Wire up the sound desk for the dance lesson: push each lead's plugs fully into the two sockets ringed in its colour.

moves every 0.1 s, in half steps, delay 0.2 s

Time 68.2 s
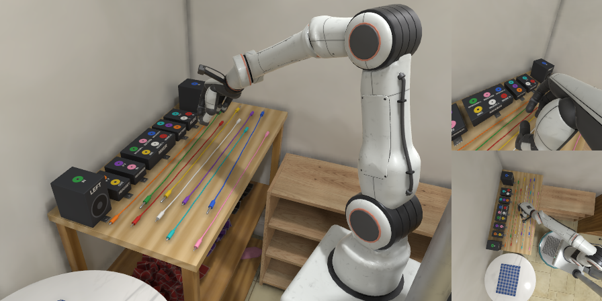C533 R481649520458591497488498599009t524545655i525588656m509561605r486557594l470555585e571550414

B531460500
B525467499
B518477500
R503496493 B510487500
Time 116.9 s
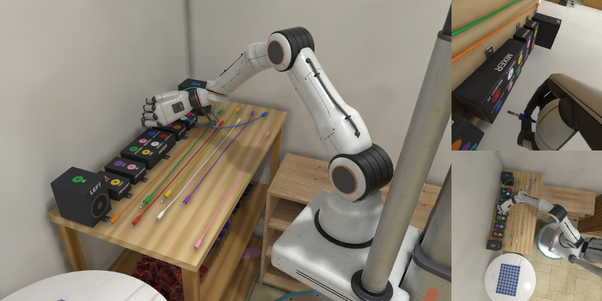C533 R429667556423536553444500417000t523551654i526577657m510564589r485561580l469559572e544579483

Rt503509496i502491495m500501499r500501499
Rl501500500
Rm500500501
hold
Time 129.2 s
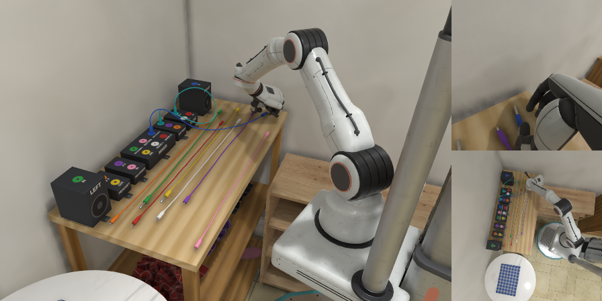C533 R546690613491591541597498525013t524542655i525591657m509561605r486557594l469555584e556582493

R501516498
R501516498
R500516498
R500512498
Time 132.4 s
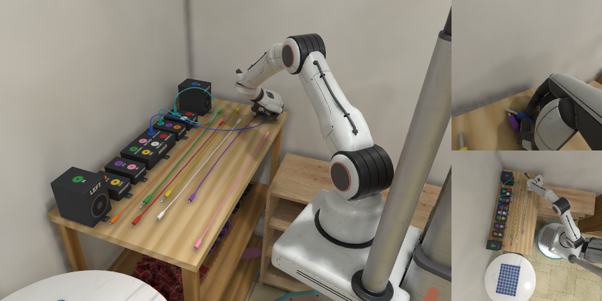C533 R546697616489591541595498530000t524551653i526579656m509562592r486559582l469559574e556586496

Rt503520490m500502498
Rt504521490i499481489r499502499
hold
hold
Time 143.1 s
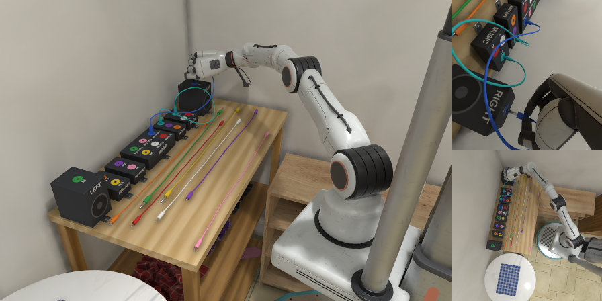C533 R466652630443536574421500439000t522552655i526579657m509564588r486562579l469560572e559606507

R503500497
R505502497t503513494i502488493m500500501r499500501l501499501
R505504497t503514494i502487493
R503504495
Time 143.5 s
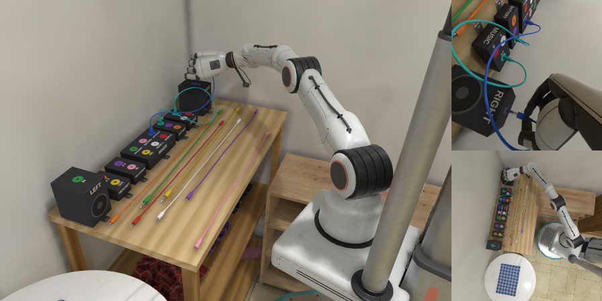C533 R467652630443536574421500439000t522552655i526579657m509564588r486562579l469560572e559606507

R501508496
R501510498
R501512498
R501514498t504517492i503484491
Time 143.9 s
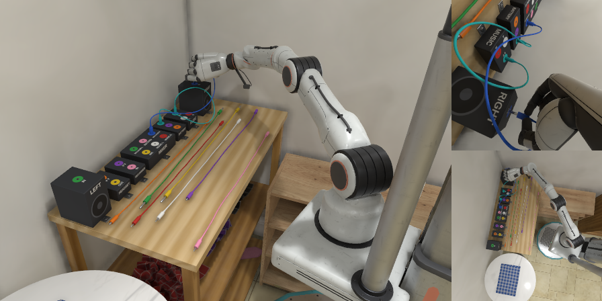C533 R467654630443536574421500439000t522553655i526579657m509564589r485562580l469559573e559606507

R501518498t505520490i504481489
R500518498t506522488i505479486
R501518498t506525486i505476484
R501522498t507527484i506474482
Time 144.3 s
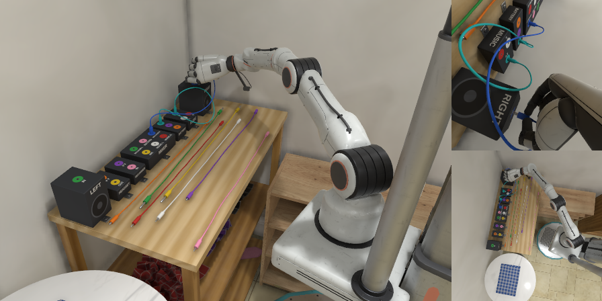C533 R467656630443535574421500439000t522553655i526579657m509564589r485562580l469559573e559607508

R501526498t507528483i506473481
R501530498
R501536498t507528484
R501538498
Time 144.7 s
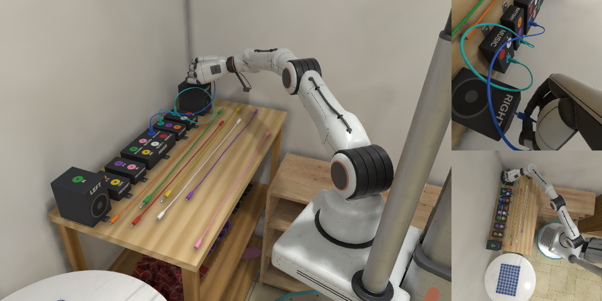C533 R467656630443535574421500439000t521553654i526579657m509564589r485562580l469559573e559607508

hold
hold
hold
R499510496
R499500496
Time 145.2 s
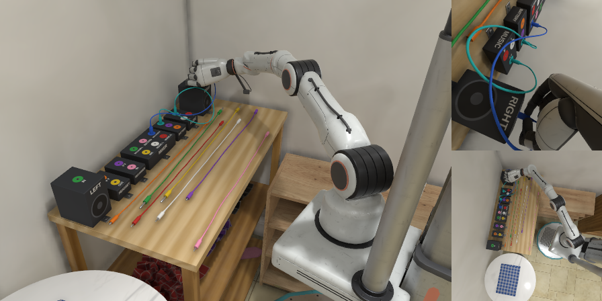C533 R467659630443535574421500439000t521553654i526579657m509564589r485562580l469559573e559608508

R499498496
R499496496
hold
hold
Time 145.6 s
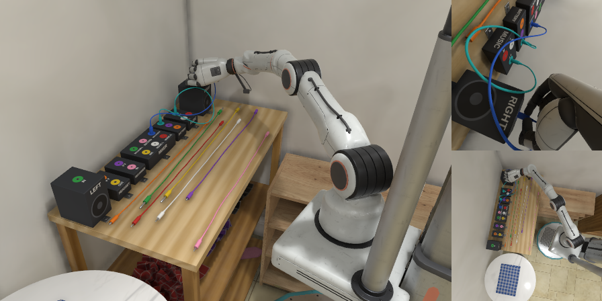C533 R467659630443536574421500439000t522553654i526579657m509564589r485562580l469559573e559608508

Rt506525486i505476484m500500501r500499500
R501498498t504514492i502488491m500499507r500499502l501498505
Rt503499499i500502498m500498512r500498507l502497510
Rt502494500i499507499m499498512r500497508l501498507
R506494490t502493501i499508500r500498505
R510484481500498500500t501493501m500499504r500500503l500500503
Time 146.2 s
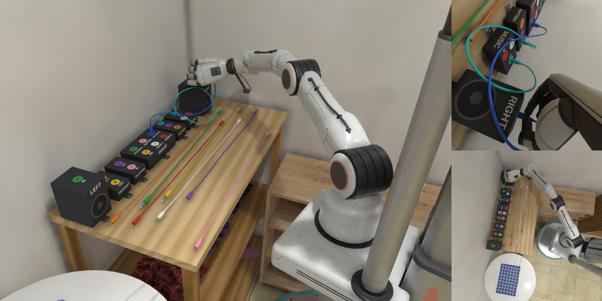C533 R467659630443536574421500439000t523552654i526581656m509562598r485559585l470556579e559608508

R518462465496496499500t501498501i500502501m500501503r500500503
R523442449493492497500i500499500
R529424432489488498500t500501500r500500503l501500502
R532422419485486495500m500500501r500500503l501499501
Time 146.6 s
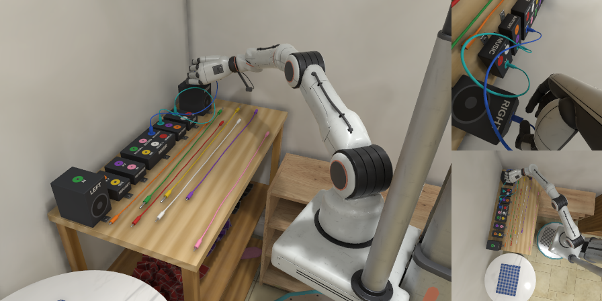C533 R470654625442537572422499438008t525546655i525588657m509561604r486558590l469556583e561601506

R534422410482484494500
R537428403482484492500r500499502
R538438401481486490500
R537444397479486490500
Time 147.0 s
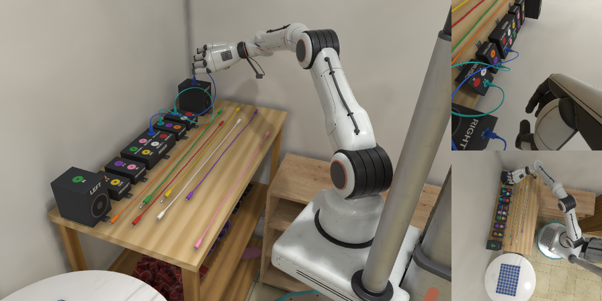C533 R477639607436546562428495430007t525546655i525587657m509562605r486558593l470555584e565583497

R537452393477486489500
R536460391476488487500
R533468387476490487500
R527478385474492486500
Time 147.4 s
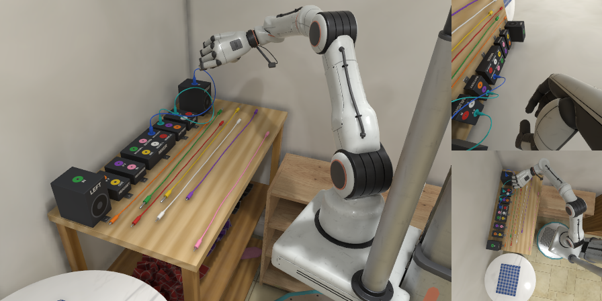C533 R485628584435558549434489426006t525547655i525587656m509562606r486557594l470555584e570568484

R512494382470496486500
R494510384466502487500
R466534399464510488500
R443552413463516490500
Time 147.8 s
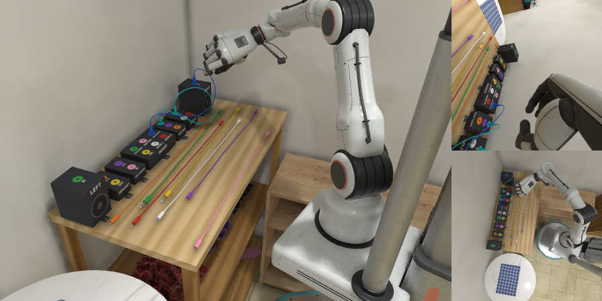C533 R489626559440572535435481427006t525547655i525587656m509562606r486557594l470555584e573558469

R429564426465520492500
R428570430467522491500
R435568425465522492500
R442562417465524492500
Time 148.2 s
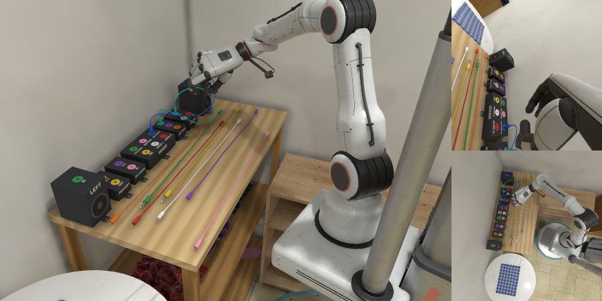C533 R478639540450583522424470442006t525547655i525587656m509562606r486557594l470555584e571554462

R450554409465524490500
R454550402465524490500
R456548401465524492500
R456548401465524492500
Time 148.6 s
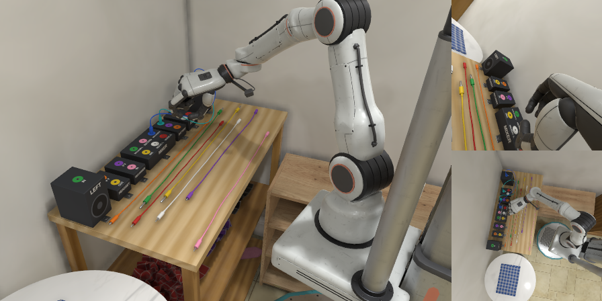C533 R466653521460591507413464466006t525547655i525587656m509562606r486557594l470555584e566554458

R455550404467524489500
R454554402469526489500
R455558404470526486500
R455556406472528486500
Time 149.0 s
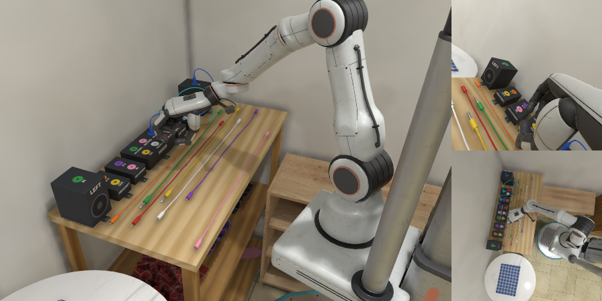C533 R457664499467594489406467492006t525547655i525587656m509562606r486557594l470555584e563553453

R457556405472528484500
R460552407474528484500
R463546414476526485500
R467540419478524487500
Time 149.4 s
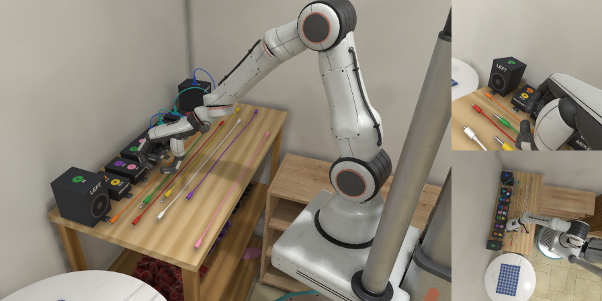C533 R448677478476594475404480518006t525547655i525587656m509562606r486557594l470555584e556554450

R473534428483520488500
R480530439488516491500
R485524452490512494500
R490520465495508495500
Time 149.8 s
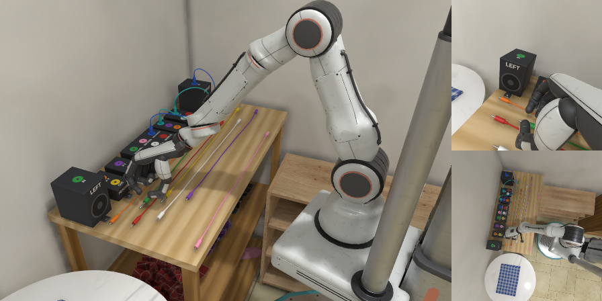C533 R441686461481591464407494535006t525547655i525587656m509562606r486557594l470555584e549556446

R495510481498504499500
hold
hold
hold
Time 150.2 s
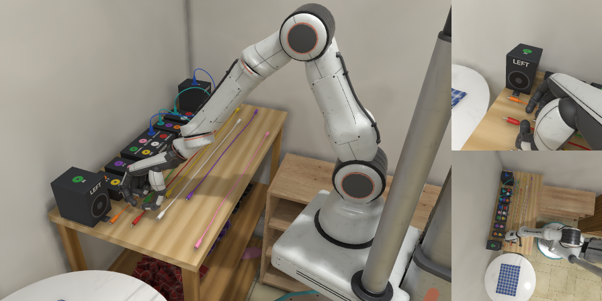C533 R439690454482591462409499541006t525547655i525587656m509562606r486557594l470555584e546557444

hold
hold
R502498501
R503498503
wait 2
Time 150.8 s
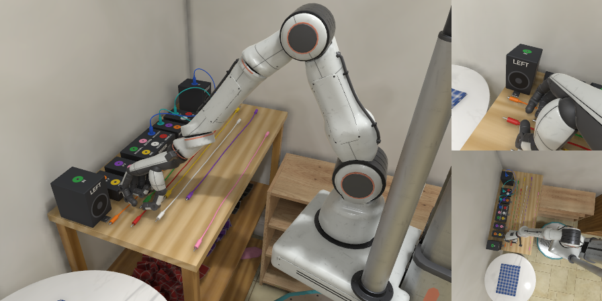C533 R439690454481591462409498540006t525547655i525587656m509562606r486557594l470555584e546557444

hold
R497504486
R494508473
R492510467500498500500
R493510469
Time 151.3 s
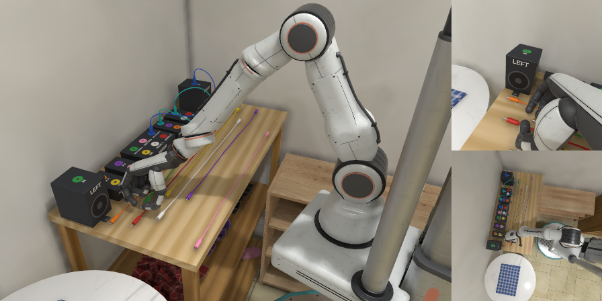C533 R439690454481590462409498540006t525547655i525587656m509562606r486557594l470555584e545557444

R495514481500498500500
R499516496
R500518502
R502518501
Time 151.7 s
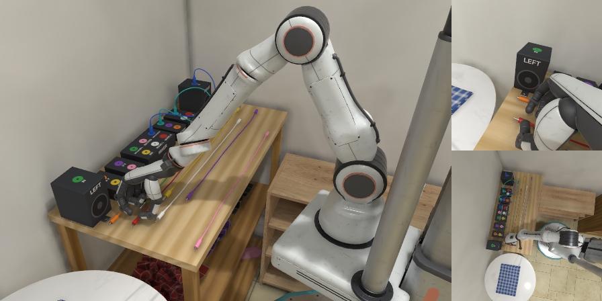C533 R437693447482591462408499539006t525547655i525587656m509562606r486557594l470555584e542558442

R504514499
R502510500
hold
hold
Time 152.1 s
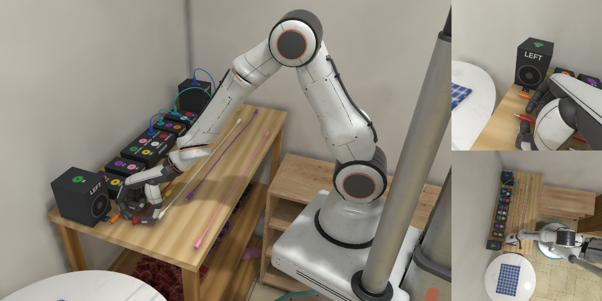C533 R437697448482591461408499539006t525547655i525587656m509562606r486557594l470555584e540560443

hold
Rt499504500i500495500
R502500500
hold
Rt499503500i500495500
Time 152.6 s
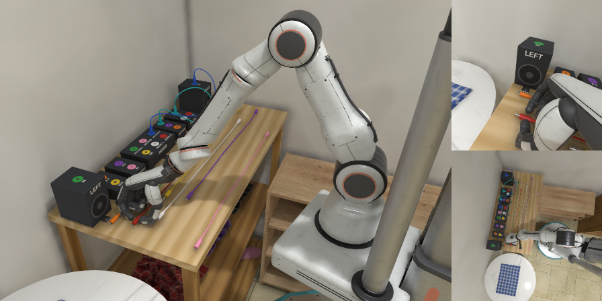C533 R437698448482591462408499539004t525548654i525585657m509562606r486557594l470555584e539560443

Ri501495500
Rt500502501i501495500
Rt500499500i500499499
Rt501506497i501493496m500500498r500500498l500501499
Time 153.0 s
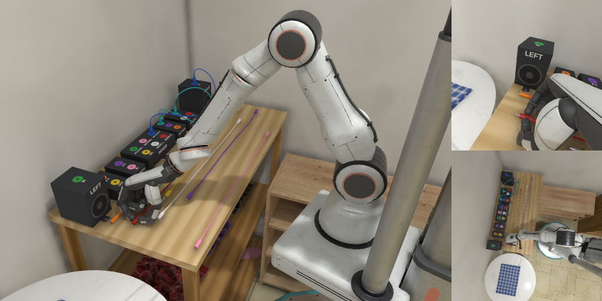C533 R437698448482591462408499539000t525551654i526580657m509562605r486557594l470555584e539560443

Rt501514493i502487492m500499495r500500496l501500496
Rt502519490i504482489r500500496l501501496
Rt502517492i503485491m500500495r500500496l501501496
Rt502518492i503483491m500500495r500500496l501501496
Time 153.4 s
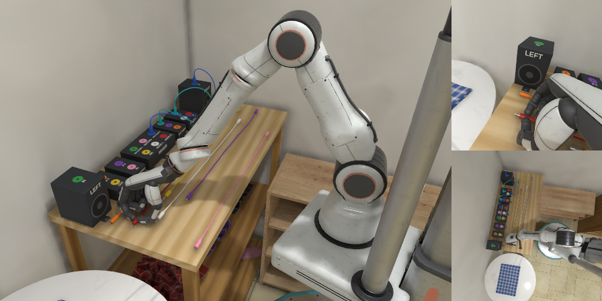C533 R437698448482591462408499539000t525552653i526578656m509561602r486557591l470556582e539560443

R502494501t502515493i503487493r500501496
R507478503t501511495i502490495m500500496r500501496l500501497
R515462505500498502500i499490494m500500496r500501496l500501497
R544460512505492505500t501508496i499492496m500500496r500501496l500501497
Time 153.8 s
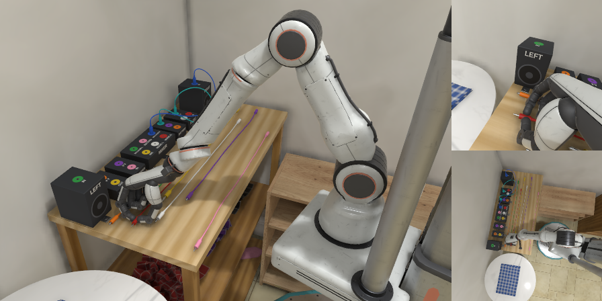C533 R437697448482591461408499539000t525553654i529578656m509561597r486558586l470557577e539560443

R575468522510486508500m500500496r500501496l500501497
R599478528513482511500t502510495i502491495m500501497l500501497
R609482534518478516500t501512494i502488494r499502498l500501498
R602482548527474520500t502514493i503487492m500502498r499502498l500501499
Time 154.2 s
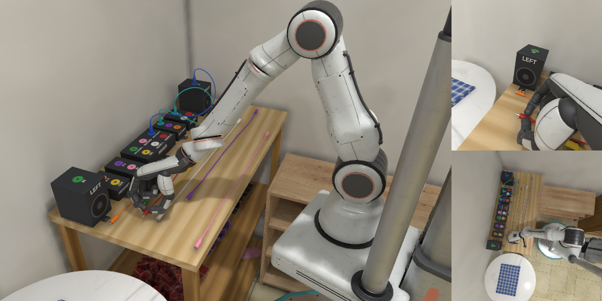C533 R451689452480592466405491531000t525552654i526578656m509561591r486559581l469559573e553553442

R582480563536470522500t502516492i503485491
R538476582539468520500t502518490i503483489m500502499r500501499
R494474596539468516500t502519490i502482489
R469476606540470511500i502482489
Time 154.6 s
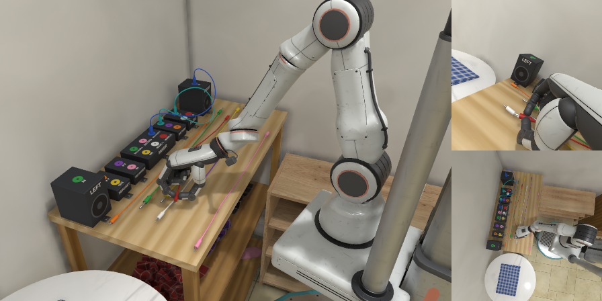C533 R466685466469594485405470506000t525553654i528578656m509564589r486560580l469560572e563550444

R463478607540472511500
R465478607544472512500
R471476605547474516500
R475474602550474519500
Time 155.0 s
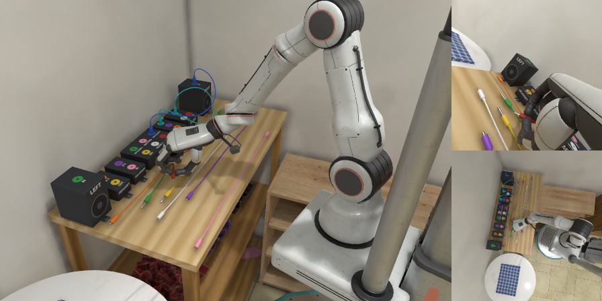C533 R459680487463593503409464479000t524553654i526577656m509564589r486561579l469560572e560553450

R477474602552474519500
R475476602552474519500
R475476604552474519500
R477478602550476519500
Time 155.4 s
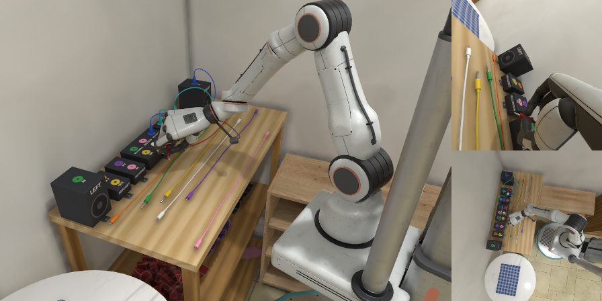C533 R452675511448581527421467448000t524553654i526578657m509564589r486561579l469560572e557557459

R476478598548478520500
R478478589545480518500t504519489
R483482578542484515500
R488488564538488514500
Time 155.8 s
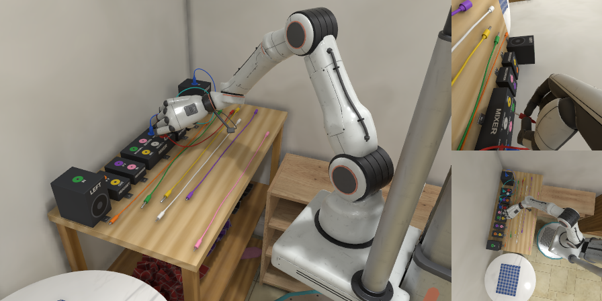C533 R445669534432560542437481424000t524553654i526578657m509564589r486561579l469560572e553564471

R490494554532490513500
R493506541523492511500
R496514526516496508500t503518490i503484490
R499512513t503516492i503486492
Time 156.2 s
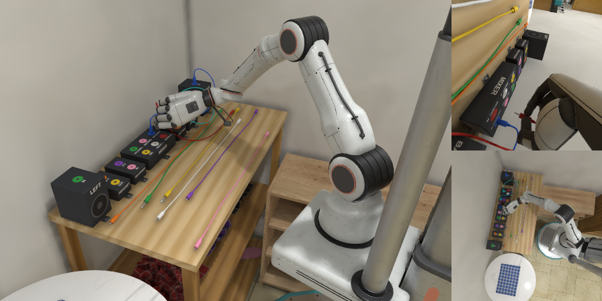C533 R441667549421540547447497415000t525553654i526577656m509564589r486561579l469560572e551572480

R500502502t502511494i501490494m500500498r499502498l500501499
Rt502508496i498492496
Rm500500499r500501499l501500500
Ri501493496m500500501
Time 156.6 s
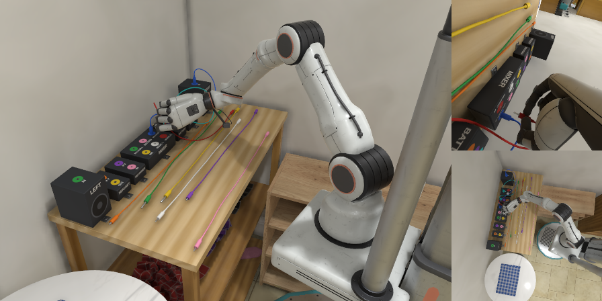C533 R441668551420536549448499415000t525553654i528578657m509564588r485562579l468560571e550574482

hold
hold
R501498498
hold
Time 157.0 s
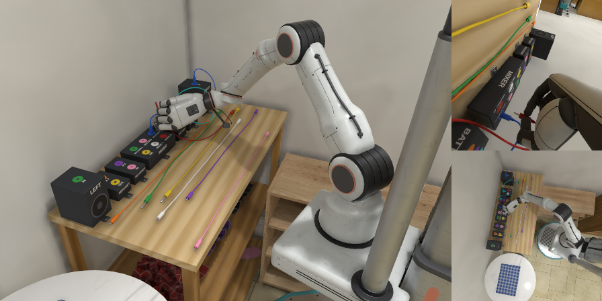C533 R441668551421536549448499415000t525553654i527578657m509564588r486562579l469560571e550574482

hold
hold
R501510498
R504522499
R504528499
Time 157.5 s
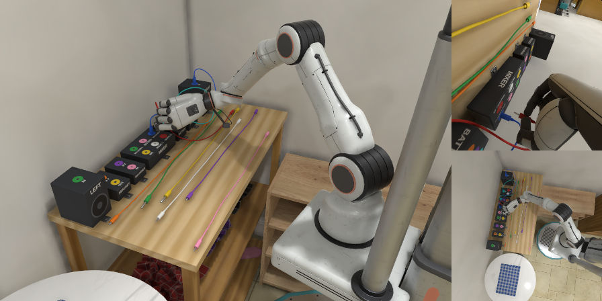C533 R441668551421536549447499415000t525552654i527578657m509564588r486562579l469560571e550574482

R504524499
R504518499
R504514499
R502510500
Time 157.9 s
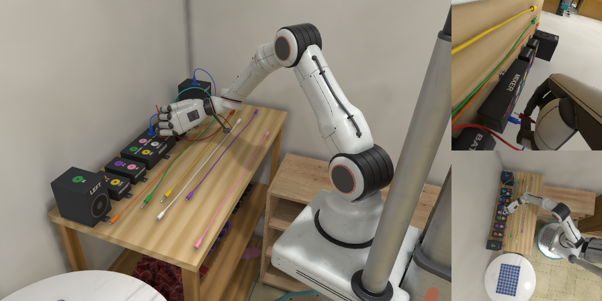C533 R441675551421536549448499415000t525553654i527578657m509564588r486562579l469560571e549577484

R500508500
R500506500
R501504498
R501504498
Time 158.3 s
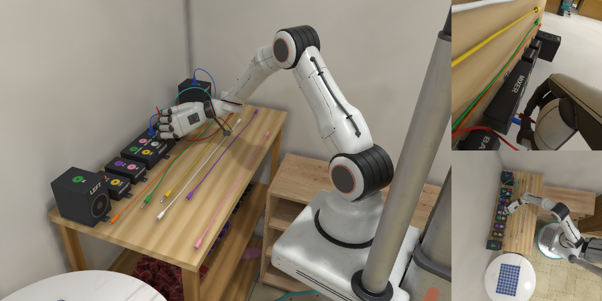C533 R441677551421536549448499415000t525553654i527578657m509564588r486562579l469560571e548578485

hold
R501502498
Rt502510495i501492496r499500500
Rt502512494i501490495
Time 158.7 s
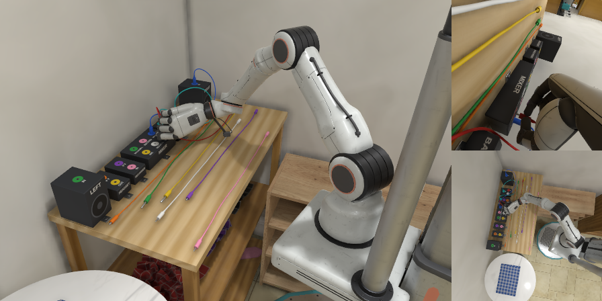C533 R441677551421536549447499415000t525553654i527578657m509564588r486562579l469560571e548579486

Rt503514493i502488494
Rt504518490i503484491m500500501r500500501l500499501
R503502497t505525485i505478486
R505504497t505527484i505476484
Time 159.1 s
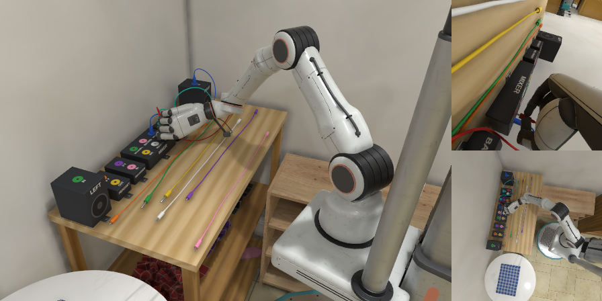C533 R441678551421536549447499415000t525553654i527578657m509564588r485562579l469560572e548579486

R508508498t505528483i505474483r500500499l501500500
R505510497
R503514497
R503516497
